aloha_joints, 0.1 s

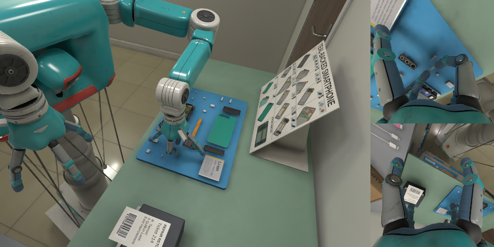R joints 88 54 -62 121 103 -97 -3, 356 -150 223, 0 0 -100, 0 100 0, 126, tips 0 -73 123, 72 0 123, 0 72 123, -72 0 123. L joints 75 44 -81 106 -104 79 4, 432 144 35, 7 2 -100, 28 -96 0, 17, tips 0 15 111, 90 0 113, 0 -15 111, -90 0 114. Torso joints 466. Camera 692 -221 592, -38 60 -70, 81 59 6
[1.314, 0.769, -1.412, 1.849, -1.811, 1.375, 0.078, 0.14, 0.000, 0.015, 0.111, 0.090, 0.000, 0.113, 0.000, -0.015, 0.111, -0.090, 0.000, 0.114, 1.529, 0.935, -1.077, 2.112, 1.794, -1.686, -0.051, 1.00, 0.000, -0.073, 0.123, 0.072, 0.000, 0.123, 0.000, 0.072, 0.123, -0.072, 0.000, 0.123, 0.466]

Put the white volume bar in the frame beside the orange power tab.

[1.303, 0.866, -1.405, 1.996, -1.814, 1.387, 0.126, 0.12, 0.000, 0.015, 0.110, 0.090, 0.000, 0.114, 0.000, -0.014, 0.110, -0.093, 0.000, 0.111, 1.529, 0.935, -1.077, 2.113, 1.794, -1.686, -0.050, 1.00, 0.000, -0.073, 0.123, 0.072, 0.000, 0.123, 0.000, 0.072, 0.123, -0.072, 0.000, 0.123, 0.466]
